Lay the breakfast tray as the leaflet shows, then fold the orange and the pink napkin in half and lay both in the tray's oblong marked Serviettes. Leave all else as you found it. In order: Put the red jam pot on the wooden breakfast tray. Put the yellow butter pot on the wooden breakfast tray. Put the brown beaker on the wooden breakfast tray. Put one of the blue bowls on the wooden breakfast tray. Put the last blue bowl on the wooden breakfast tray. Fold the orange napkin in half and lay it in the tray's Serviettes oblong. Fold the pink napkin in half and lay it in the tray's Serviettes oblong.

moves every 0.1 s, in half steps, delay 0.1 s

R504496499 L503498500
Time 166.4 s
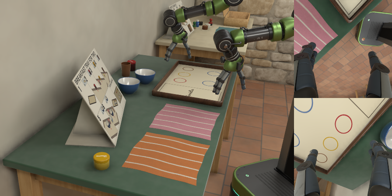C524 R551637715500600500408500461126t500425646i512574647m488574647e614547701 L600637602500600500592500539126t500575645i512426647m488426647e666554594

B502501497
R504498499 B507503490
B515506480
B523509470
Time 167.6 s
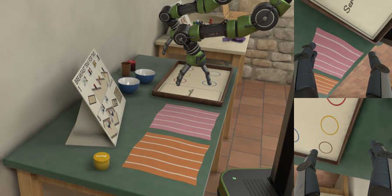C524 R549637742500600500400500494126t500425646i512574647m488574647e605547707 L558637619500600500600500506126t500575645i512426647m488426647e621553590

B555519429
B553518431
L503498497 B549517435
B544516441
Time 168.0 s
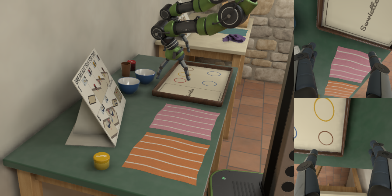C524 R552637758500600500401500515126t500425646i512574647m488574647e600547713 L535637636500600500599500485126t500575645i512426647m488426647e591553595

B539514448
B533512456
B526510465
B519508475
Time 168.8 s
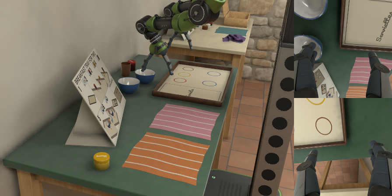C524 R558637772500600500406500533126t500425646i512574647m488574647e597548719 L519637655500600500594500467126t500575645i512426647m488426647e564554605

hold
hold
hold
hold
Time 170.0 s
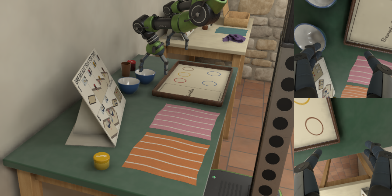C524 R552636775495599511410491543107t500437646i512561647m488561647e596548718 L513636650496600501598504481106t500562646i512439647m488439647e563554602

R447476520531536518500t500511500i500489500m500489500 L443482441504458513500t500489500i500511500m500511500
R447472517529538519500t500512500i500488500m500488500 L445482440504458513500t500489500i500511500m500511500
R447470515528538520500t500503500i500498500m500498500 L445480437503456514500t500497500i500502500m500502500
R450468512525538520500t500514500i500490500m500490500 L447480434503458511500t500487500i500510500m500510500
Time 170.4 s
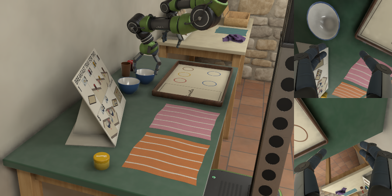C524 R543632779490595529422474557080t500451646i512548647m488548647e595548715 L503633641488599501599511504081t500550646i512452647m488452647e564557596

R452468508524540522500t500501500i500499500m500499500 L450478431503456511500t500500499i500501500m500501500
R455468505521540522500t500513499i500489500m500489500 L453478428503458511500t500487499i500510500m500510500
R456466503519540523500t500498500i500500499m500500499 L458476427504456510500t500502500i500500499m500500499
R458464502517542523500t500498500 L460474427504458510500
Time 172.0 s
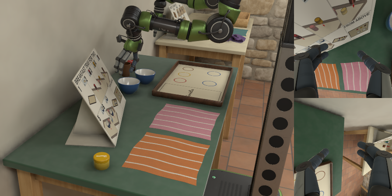C524 R518611775494579561516441579072t500455646i512544647m488544647e595553705 L482616595473596491550522583073t500546645i512455647m488455647e574564575

R472468460490542527500 L501464424507456507500
R473468457488542525500 L504462424507458507500
R471468453485542525500 L508462425510458507500
R473470451484540524500 L511462425510458507500
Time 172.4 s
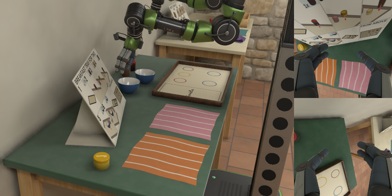C524 R513606768497582557542449575072t500455646i512544647m488544647e595554703 L482611583471595488528520594073t500546645i512455647m488455647e578565572

R474470447483538525500 L513460427510456507500
R473470443480538525500 L516458427510458507500
R471468441477538525500 L520458428510458507500
R473468440476538524500 L521458430510458507500
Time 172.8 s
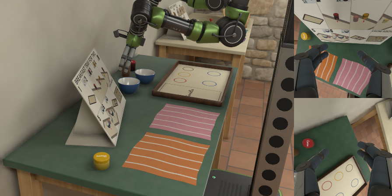C524 R508602760497587549564463568072t500455646i512544647m488544647e595555701 L484605571471595487505515599073t500546645i512455647m488455647e583566570

R473466437474536525500 L525458434513458507500
R473466434473534524500 L527456435513458507500
R472466433471534522500 L528454437513458507500
R473466432470532521500 L531456440511460509500
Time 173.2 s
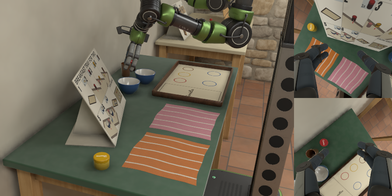C524 R503597750494593537580482557072t500455646i512544647m488544647e596555698 L487598560470594487481508598073t500546645i512455647m488455647e588566569

R477468439473526518500 L528462451510466507500
R483474450477520514500 L525470462508474506500
R489482469486512511500 L516480476506484503500
hold
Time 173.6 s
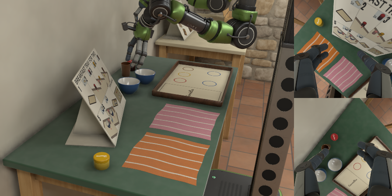C524 R500592740490596525588497547072t500455646i512544647m488544647e596556697 L491592553469594487464501593073t500546645i512455647m488455647e592567570

R500496494497502503500 L504496496500496500500
R501498499
hold
hold
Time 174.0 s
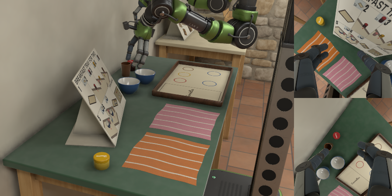C524 R499591739489597523589500545072t500455646i512544647m488544647e597556696 L491591552469594486461501592073t500546645i512455647m488455647e593567570

hold
hold
R506498500 L504496499
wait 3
L503500500
R503504500e497504500 L503506500e500506500
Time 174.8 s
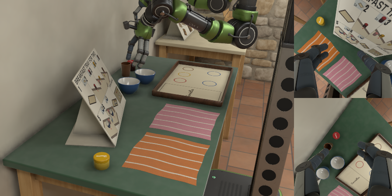C524 R499591739489597523589499545072t500455646i512544647m488544647e597556696 L492591552469594486461501592073t500546645i512455647m488455647e593567570

R503516500e497516500 L503516500e500518500
R503530500e497532500 L503530500e500532500
R503546500e497544500 L503546500e500546500
R501558499e500552500 L503560500e501554501
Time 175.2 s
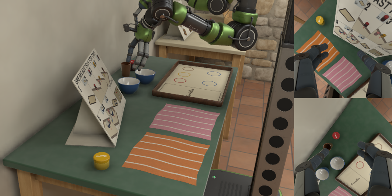C524 R499594739489597523589499545072t500455646i512544647m488544647e597558696 L492594552469594486461501592073t500546645i512455647m488455647e593569570

R501566499e500556500 L503566500e501556501
R501562499e500556500 L503562500e500556500
R503558500e499556501 L501558499e500556500
R503556500e499556501 L501556499e499556499
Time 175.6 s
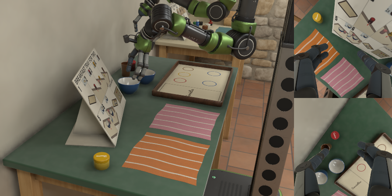C524 R499605739489597523589499545072t500455646i512544647m488544647e597567696 L492604552469594486461501592073t500546645i512455647m488455647e594577570

R503556500e499556501 L501556499e499556499
R503554500e497556500 L501554501e497556500
R503554500e497556500 L501554501e499556499
R501554499e497556500 L503554500e499556499
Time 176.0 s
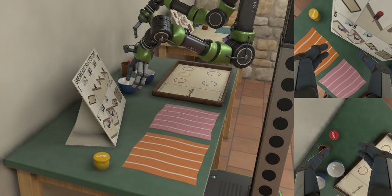C524 R499614739489597523589499545072t500455646i512544647m488544647e597576696 L492613552469594486461501592073t500546645i512455647m488455647e594586570

R501554499e497556500 L503554500e499556499
R501554499e497556500 L503556500e500556500
R503552500e496554501 L503554500e499556499
R503554500e499554501 L501554499e499556499
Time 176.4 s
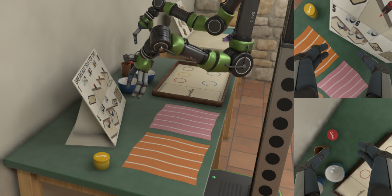C524 R499623739489597523589499545072t500455646i512544647m488544647e597585696 L492622552469594486461501592073t500546645i512455647m488455647e594595570

R501552501e497554503 L501552499e497556500
R501552501e496554501 L501550499e497556500
R503544500e496554501 L503544500e496556499
R503534500e496546501 L503534500e496548499
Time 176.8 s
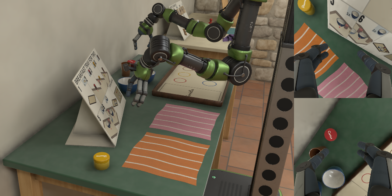C524 R499631739489597523589499545072t500455646i512544647m488544647e597594696 L492631552469594486461501592073t500546645i512455647m488455647e594604570

hold
hold
hold
hold
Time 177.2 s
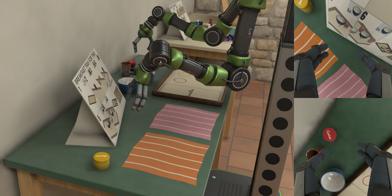C524 R499634739489597523589499545072t500455646i512544647m488544647e597600696 L492634552469594486461501592073t500546645i512455647m488455647e593610570

R482502504 L493500479
R457504511 L484500454501502499500
R430516517 L469500422
R419532520 L461500399501504496500
R429544518 L457500383501504496500
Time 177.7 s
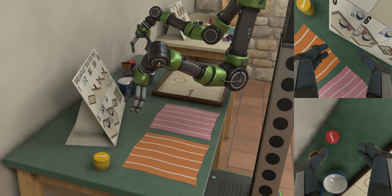C524 R494635740489597523589499545072t500455646i512544647m488544647e592597698 L490634546469594487462501592073t500546645i512455647m488455647e589610568

R449546513500502503500 L456498376501504496500
R472532508 L456500376501502496500
L457502375501502496500
L456508376501504496500
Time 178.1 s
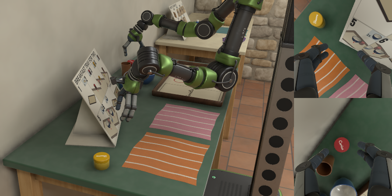C524 R484642743489597523590499545072t500455646i512544647m488544647e585591701 L482635528471595489464500593073t500546645i512455647m488455647e577607559

L456516379501504496500
L457526383501504496500
L460534389501502496500
L466534405
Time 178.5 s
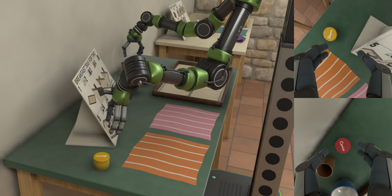C524 R483643743488597523590500544072t500455646i512544647m488544647e584591701 L475637508474596491466500594073t500546645i512455647m488455647e565600546

L476530426500502497500
L487520454
hold
hold
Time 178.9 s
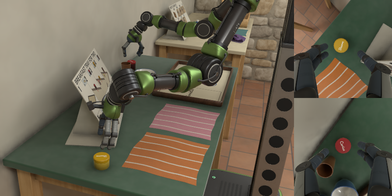C524 R483643742488597523590500544072t500455646i512544647m488544647e584591701 L470643495476597492467500594073t500546645i512455647m488455647e557592537

hold
hold
hold
R501520501
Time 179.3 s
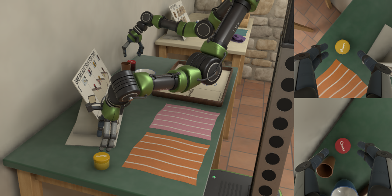C524 R483643743488597523590500544072t500455646i512544647m488544647e584591701 L470643494476597491467500594073t500546645i512455647m488455647e556592536

R500544503
R499568504
R500580503
R503576503
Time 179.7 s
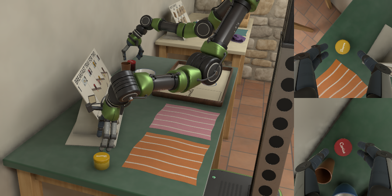C524 R483650743489597523590500544072t500455646i512544647m488544647e584591701 L470643494476597491467500594073t500546645i512455647m488455647e556592536

R504564501
R504538501
R503518500
hold
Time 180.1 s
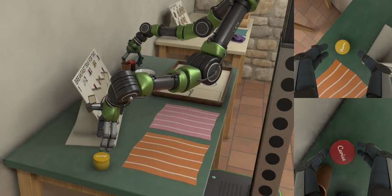C524 R483660743489597523590500544072t500455646i512544647m488544647e582590702 L470643494476597491467500594073t500546645i512455647m488455647e556592536

R501500501t500504500i500496500m500496500
R501500501t500512500i500488500m500488500
Rt500512500i500488500
Rt500512500i500488500m500488500
